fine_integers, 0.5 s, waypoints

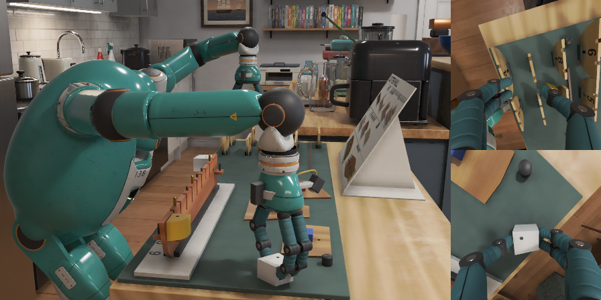R 556 -592 40, 0 0 -100, 65 -76 0, 38, tips 0 -28 145, 12 28 146, -12 28 146. L 393 341 137, 0 0 -100, 96 -29 0, 44, tips 0 31 146, 12 -30 147, -12 -30 147. Base. Camera 597 -1305 384, -16 96 -23, 99 17 0
55577,-59213,3951,29490,10798,-25,3806,0,-2765,14515,1152,2750,14647,-1151,2751,14631,39348,34075,13743,-25233,-18713,90,4413,0,3143,14551,1151,-2980,14704,-1152,-2980,14704,0,0,0

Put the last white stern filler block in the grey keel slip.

55571,-59223,3956,29496,10800,-23,1893,0,-1417,14204,1151,1690,14433,-1151,1782,14433,42906,29656,12019,-15159,-27518,103,5167,0,3494,14548,1151,-3411,14704,-1151,-3411,14704,0,19,1
